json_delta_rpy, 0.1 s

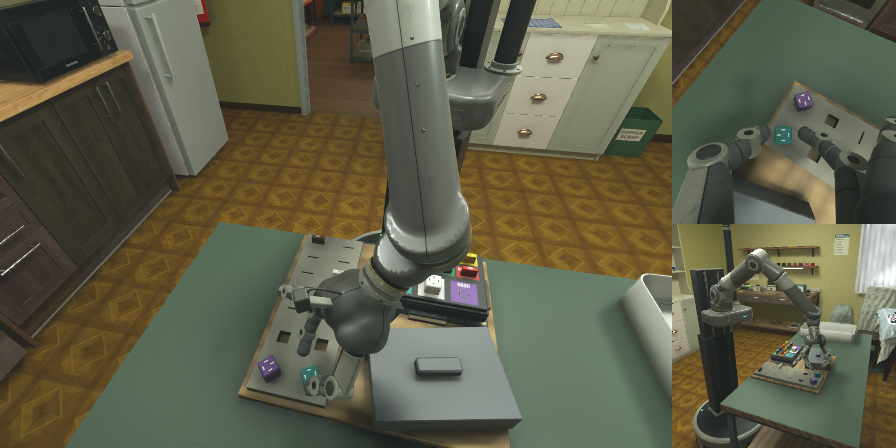R 732 124 91, 42 -35 -84, -67 -75 -2, 36, tips 0 -30 175, 30 125 157, 0 29 178, -30 124 157. Base. Camera 898 282 580, -61 -41 -68, -54 84 -1

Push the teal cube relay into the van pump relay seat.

{"arm": {"position": {"x": 0.0, "y": -0.1, "z": -4.7}}}
